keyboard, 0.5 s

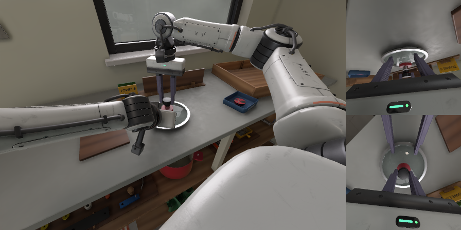R -24 294 462, 0 100 0, -96 0 28, 37. L -38 341 388, 14 69 71, -98 0 19, 70. Camera 378, 0 63 78, 100 0 0

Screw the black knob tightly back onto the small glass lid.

R> e60 x10
